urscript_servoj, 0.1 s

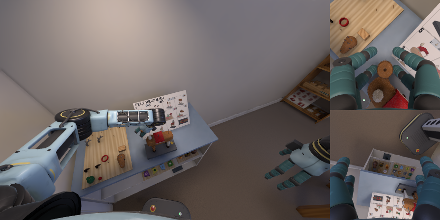R joints 121 108 -115 136 -93 100 75, 302 -381 377, 0 1 -100, -71 71 1, 112, tips 19 -66 131, 19 66 131, -19 66 131, -19 -66 131. L joints 68 30 -95 93 47 -103 -129, 479 210 223, 16 55 -82, 96 -28 0, 24, tips 19 20 131, 19 -21 131, -19 -21 131, -19 21 131. Torso joints 860. Base. Camera 132 10 799, 67 10 -73, 14 -99 0
servoj([2.1098, 1.8805, -2.0021, 2.3676, -1.6146, 1.7401, 1.3047]) # right
rq_move(0) # right
set_thumb([0.019, -0.066, 0.131]) # right
set_index([0.019, 0.066, 0.131]) # right
set_middle([-0.019, 0.066, 0.131]) # right
set_ring([-0.019, -0.066, 0.131]) # right
servoj([1.1789, 0.5154, -1.6551, 1.6178, 0.8210, -1.7998, -2.2596]) # left
rq_move(199) # left
set_thumb([0.019, 0.020, 0.131]) # left
set_index([0.019, -0.021, 0.131]) # left
set_middle([-0.019, -0.021, 0.131]) # left
set_ring([-0.019, 0.021, 0.131]) # left
set_torso([0.860])
set_base([0.000, 0.000, 0.0000])

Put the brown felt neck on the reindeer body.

servoj([2.1117, 1.8813, -1.9995, 2.3677, -1.6114, 1.7429, 1.3043]) # right
servoj([1.2540, 0.3718, -1.6745, 1.6077, 0.8344, -1.8048, -2.3606]) # left
set_index([0.019, -0.020, 0.132]) # left
set_middle([-0.019, -0.018, 0.131]) # left
set_ring([-0.019, 0.017, 0.130]) # left
set_torso([0.859])
set_base([0.000, 0.000, -0.0003])
